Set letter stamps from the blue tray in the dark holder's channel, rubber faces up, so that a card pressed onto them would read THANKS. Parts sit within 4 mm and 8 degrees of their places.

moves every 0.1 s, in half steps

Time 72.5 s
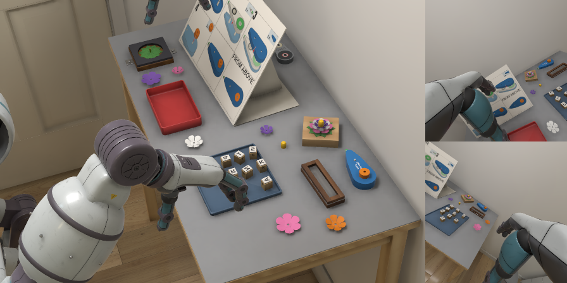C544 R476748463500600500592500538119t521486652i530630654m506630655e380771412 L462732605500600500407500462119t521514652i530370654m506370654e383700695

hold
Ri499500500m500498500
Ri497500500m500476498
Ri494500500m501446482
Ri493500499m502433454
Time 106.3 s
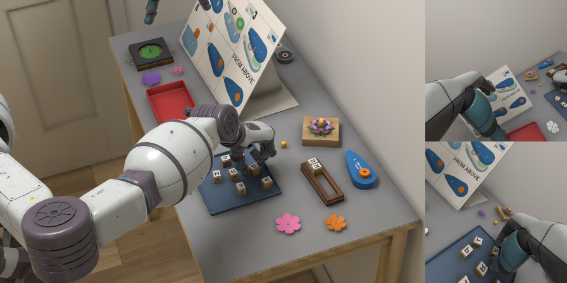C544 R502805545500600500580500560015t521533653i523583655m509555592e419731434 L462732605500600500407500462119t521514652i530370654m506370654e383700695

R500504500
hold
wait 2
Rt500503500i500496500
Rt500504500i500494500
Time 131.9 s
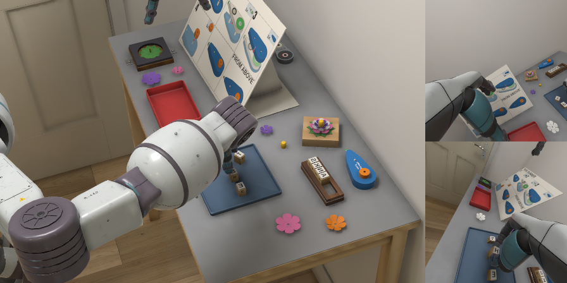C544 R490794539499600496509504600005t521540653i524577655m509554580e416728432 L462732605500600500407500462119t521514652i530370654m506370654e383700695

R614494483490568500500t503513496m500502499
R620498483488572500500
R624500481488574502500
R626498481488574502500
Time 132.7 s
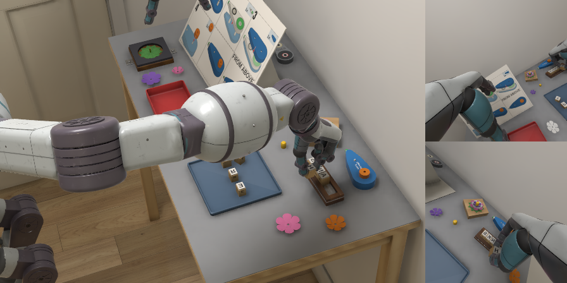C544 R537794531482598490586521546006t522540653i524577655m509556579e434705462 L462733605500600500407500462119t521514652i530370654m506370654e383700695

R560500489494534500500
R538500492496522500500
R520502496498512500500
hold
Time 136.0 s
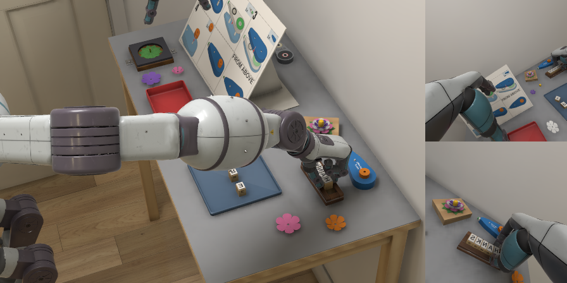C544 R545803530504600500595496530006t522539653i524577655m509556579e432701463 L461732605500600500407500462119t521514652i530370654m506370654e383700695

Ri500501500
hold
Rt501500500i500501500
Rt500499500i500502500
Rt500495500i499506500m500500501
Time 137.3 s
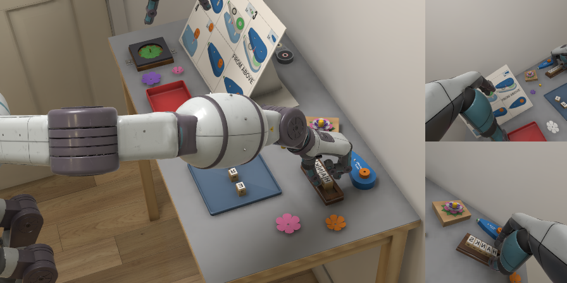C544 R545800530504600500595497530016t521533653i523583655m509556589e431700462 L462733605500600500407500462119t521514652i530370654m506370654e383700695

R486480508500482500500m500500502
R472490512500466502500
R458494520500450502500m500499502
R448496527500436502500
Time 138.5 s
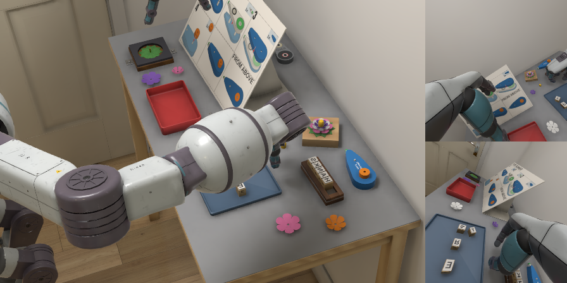C544 R513796546501600501495499600015t521533653i523583655m509555592e433726449 L462732605500600500407500462119t521514652i530370654m506370654e383700695

R436504537498422504500
R438506535498426502500
R444510533498432502500
R454512527498444504500
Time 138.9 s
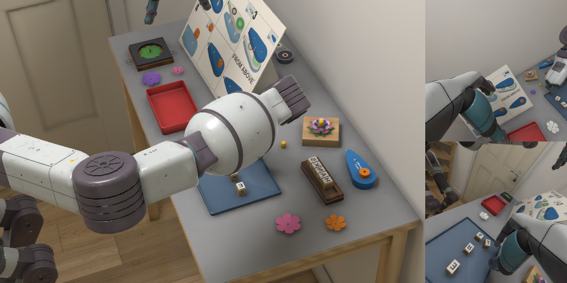C544 R501797553501600501446500584015t521533653i523583655m509555592e439727457 L462732605500600500407500462119t521514652i530370654m506370654e383700695

R466510518498460504500
R480506512498476502500
R490502506498488502500
R494502502500494502500
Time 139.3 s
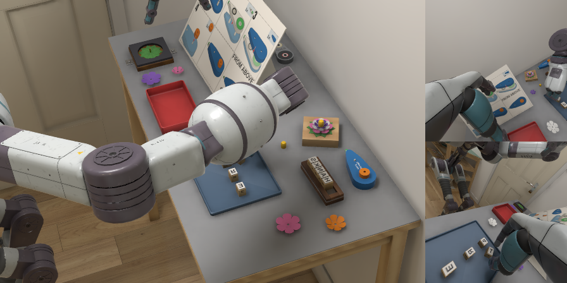C544 R496798556500600500429500571015t521533653i523583655m509555592e442726461 L462733605500600500407500462119t521514652i530370654m506370654e383700695

hold
hold
hold
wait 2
R496506502
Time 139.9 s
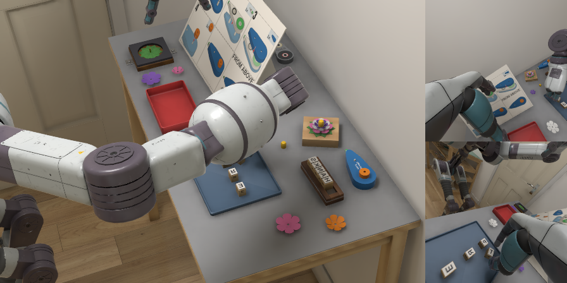C544 R496798556499600500429499570015t521533653i523583655m509555592e442726462 L462733605500600500407500462119t521514652i530370654m506370654e383700695

R490514504498498498500
R492522502
R498526500
R500524500
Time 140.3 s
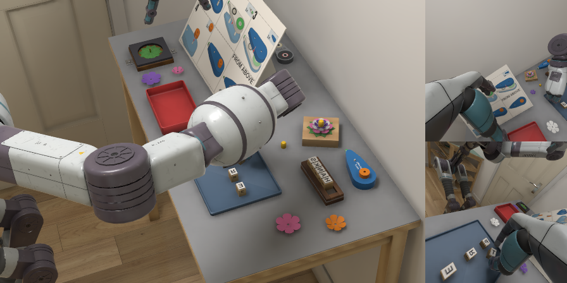C544 R494802556500600499428501570015t521533653i523583655m509555592e443727462 L462732605500600500407500462119t521514652i530370654m506370654e383700695

R500520500
R500512500
R500506500
hold
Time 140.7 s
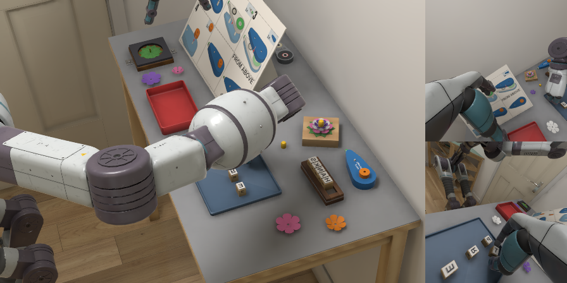C544 R494805556500600499428501570015t521533653i523583655m509555592e443728462 L462732605500600500407500462119t521514652i530370654m506370654e383700695

hold
R500500500t500503500i501496500
Rt500504500i501494500
Rt500504500i501494500
Rt500504500i501494500
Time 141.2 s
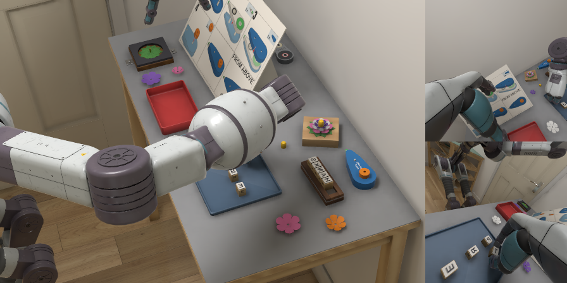C544 R494805556500600499428501570009t522536653i524578655m509555592e443728462 L462733605500600500407500462119t521514652i530370654m506370654e383700695

Rt500504500i501494500
Rt500502499i500496499
Rt501508498i501492497m500500497
Rt501513496i502487495m500499496
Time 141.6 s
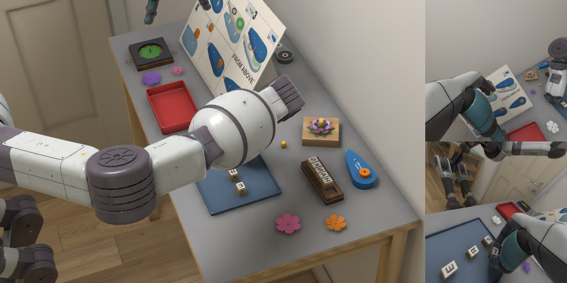C544 R494805556500600499428501570008t522537653i524575655m509555592e443728462 L462732605500600500407500462119t521514652i530370654m506370654e383700695

R500498500t501514496
R500492500t501515496i502487496m500500496
R500482500m500500496
R500472500m500500496
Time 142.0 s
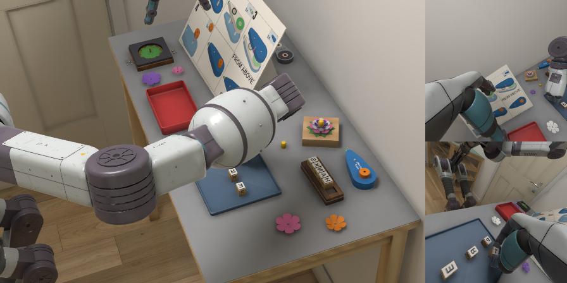C544 R494804556500600499428501570006t521538653i524575655m509554586e443728462 L462733605500600500407500462119t521514652i530370654m506370654e383700695

R500468500m500500496
R500468500
R506470498500506500500t502513497m500500496
R514476492500518500500
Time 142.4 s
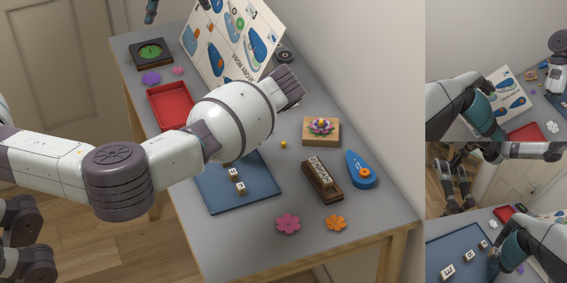C544 R495797556501600499429501571006t521538653i524575655m509554582e442726461 L462733605500600500407500462119t521514652i530370654m506370654e383700695

R530482482498534498500m500501497
R546486471496550496500
R560488465494564494500
R566494461492574496500
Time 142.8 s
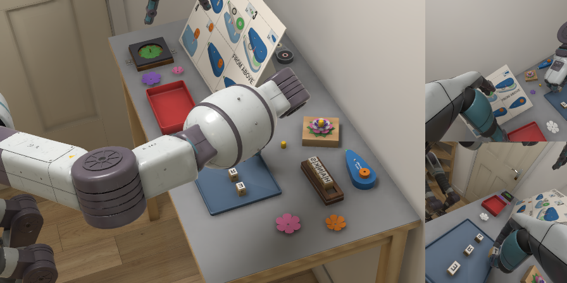C544 R503794551502600496456504590007t521538653i524575655m509555579e438724456 L462733605500600500407500462119t521514652i530370654m506370654e383700695

R570496459492578496500
R570500459492580496500
R572500459492580496500
R572500459492580498500
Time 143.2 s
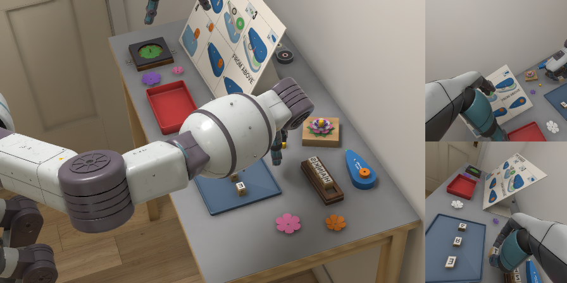C544 R518793542498599489511511599007t521538653i524575655m509555579e434721452 L462733605500600500407500462119t521514652i530370654m506370654e383700695

R574500459492578498500
R574500459492578500500
R574500459492580500500
R574500457490580502500
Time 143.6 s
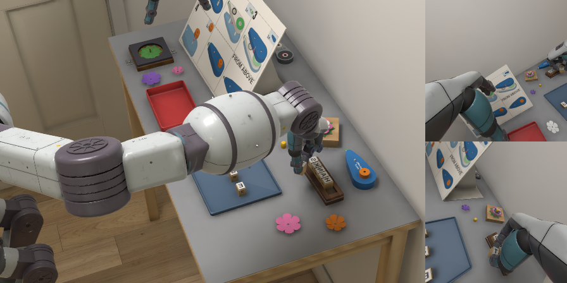C544 R533793534489599487562517577007t521538653i524575655m509555579e434714456 L462733605500600500407500462119t521514652i530370654m506370654e383700695

R570498459492574502500
R564498463494566502500e517456554
R550500469494552502500
R536498480496538502500
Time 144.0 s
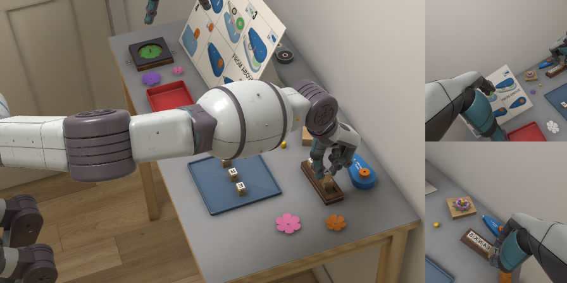C544 R545793527480597491589522540007t521538653i524575655m509555579e437706466 L462732605500600500407500462119t521514652i530370654m506370654e383700695

R522500488496524500500
R512500494498512500500t503514496
R504502498498504498500
R500504498
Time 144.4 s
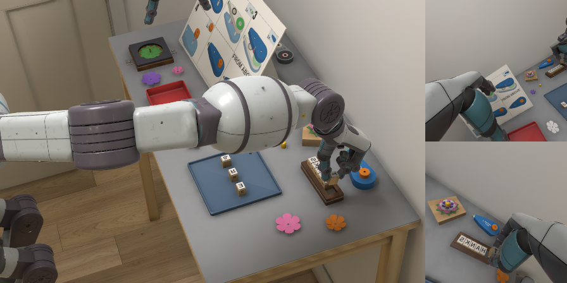C544 R548793525478597492593523529006t522538653i524575655m509555579e438704469 L462733605500600500407500462119t521514652i530370654m506370654e383700695

R500504500
R500502500
R500502500
hold
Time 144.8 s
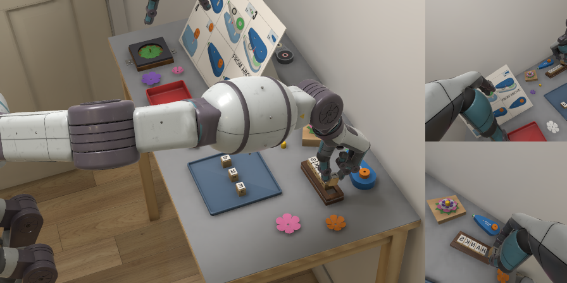C544 R548794525479597491593523529006t522538653i524575655m509555579e438704469 L462733605500600500407500462119t521514652i530370654m506370654e383700695

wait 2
R500506502500500502500
R500514506
R500522506500498502500
R500526504
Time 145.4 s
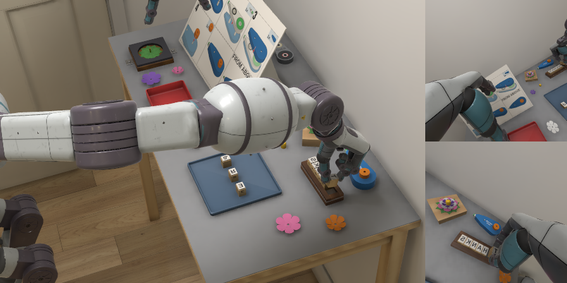C544 R548796526478597491593524529006t522538653i524575655m509555579e439705470 L462733605500600500407500462119t521514652i530370654m506370654e383700695

R500522502
R500518502
R498514502
R500510502
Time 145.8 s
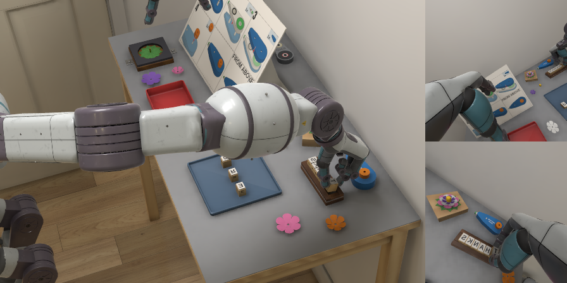C544 R548800526478597491592524529006t522538653i524575655m509555579e440707470 L462732605500600500407500462119t521514652i530370654m506370654e383700695

R504506502
R506502502502500498500
R500500500506500486500
R492500496510502474500
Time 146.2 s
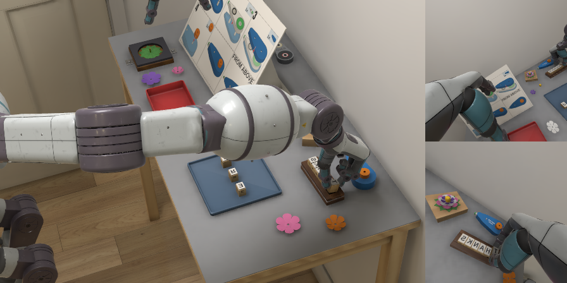C544 R549801526481598493593520530006t522538653i524575655m509555579e440707469 L462733605500600500407500462119t521514652i530370654m506370654e383700695

R486500494512500470500
R484502494512500470500
R488508498508500482500e476484478
R494512500504500494500
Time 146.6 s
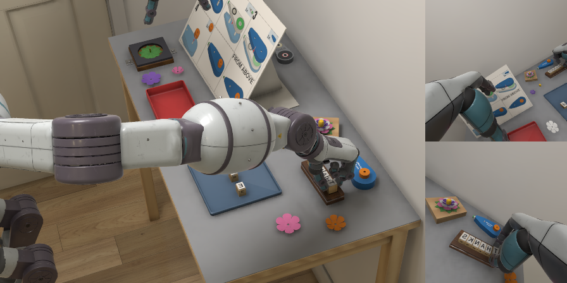C544 R547802525500600500595500530006t522539653i524575655m509555579e432704461 L461732605500600500407500462119t521514652i530370654m506370654e383700695

R500510502
R500508500
hold
hold
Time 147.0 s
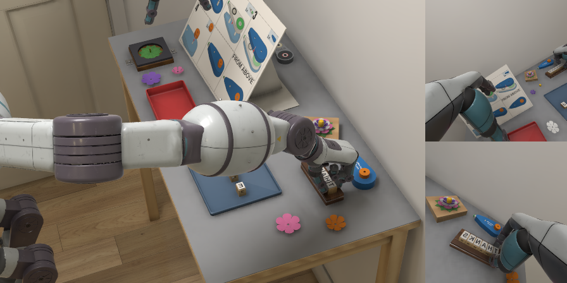C544 R547803526500600500595500530006t522539653i524575655m509555579e432704461 L462733605500600500407500462119t521514652i530370654m506370654e383700695

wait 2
Rt501510497i501490497
Rt500503499i500497499
Rt500499500i500501500
hold
Ri500501500
Rt500499500i500501500
Rt501497500i500503500
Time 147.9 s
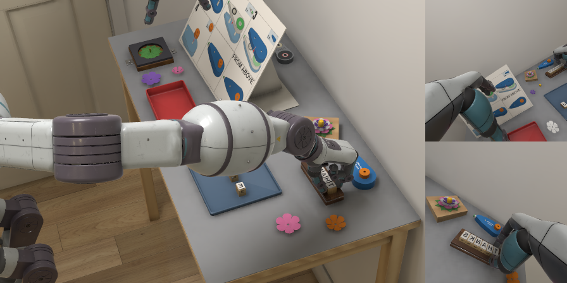C544 R547803526500600500595500530009t521537653i524577655m509555579e432704461 L462732605500600500407500462119t521514652i530370654m506370654e383700695

Rt500493500i499509500m500500502
Rt500490500i498514499m500497505
Rt500490500m500498509
Rt500495500i499506500m500499509
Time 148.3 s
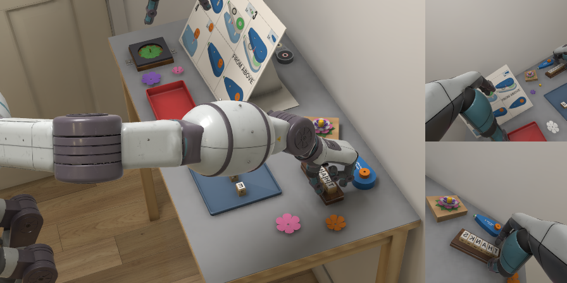C544 R547803526500600500595500530024t521527653i522590654m509553584e433704461 L462733605500600500407500462119t521514652i530370654m506370654e383700695

Rm499501507
Rm499501505
R500494500i500499500
R500484500
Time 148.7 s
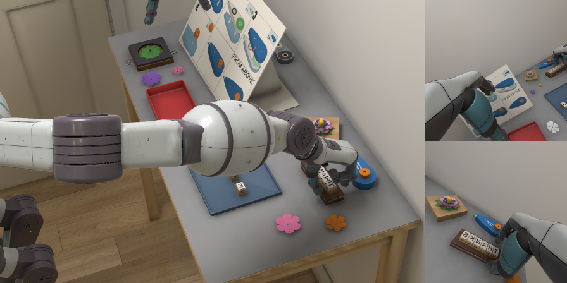C544 R547803526500600500595500530027t521525653i522592655m508554592e432704461 L462733605500600500407500462119t521514652i530370654m506370654e383700695

R498474500
R494464500
R472444506
R446424513
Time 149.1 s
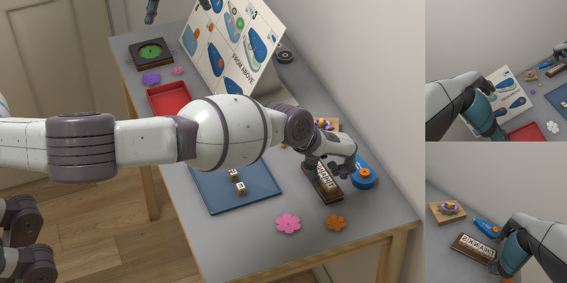C544 R545795526500600500595500530027t521525653i522591655m508554592e429701459 L462733605500600500407500462119t521514652i530370654m506370654e383700695

R434414515
R438422513
R460450508
R482476506e486486496
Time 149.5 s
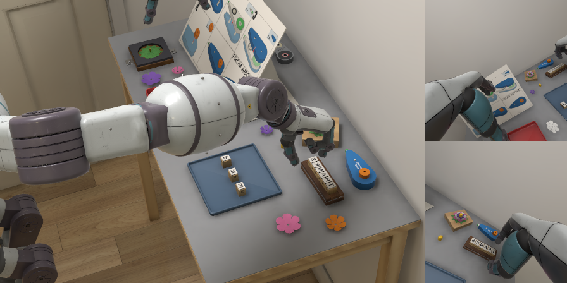C544 R533780528501600500595499530027t521525653i522591655m508554592e420694453 L461732605500600500407500462119t521514652i530370654m506370654e383700695

R496496502e496492502
Re500498502
hold
hold
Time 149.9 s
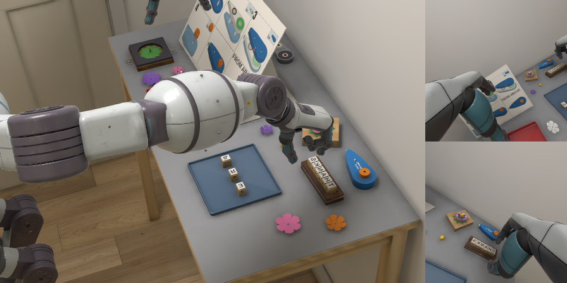C544 R532780529500600500595500530027t521525653i522591655m508554592e419693453 L462733605500600500407500462119t521514652i530370654m506370654e383700695

hold
R500500500
hold
hold
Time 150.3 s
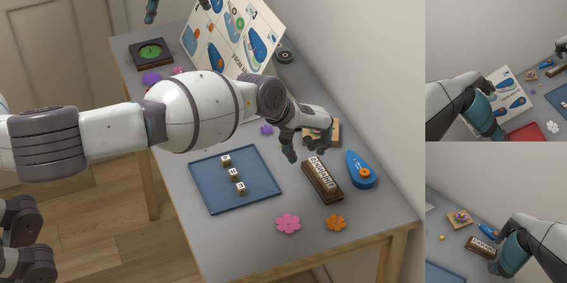C544 R532779529500600500595500530027t521525653i522591655m508554592e419693453 L462733605500600500407500462119t521514652i530370654m506370654e383700695

hold
hold
hold
hold
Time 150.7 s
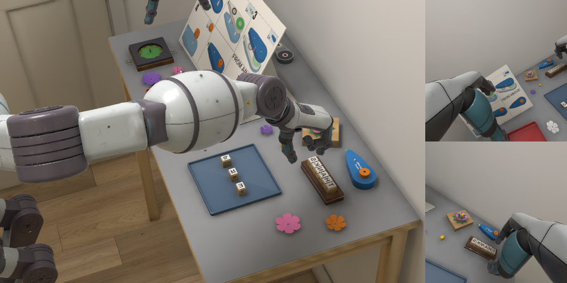C544 R532779529500600500595500530027t521525653i522591655m508554592e419693453 L462732605500600500407500462119t521514652i530370654m506370654e383700695

done
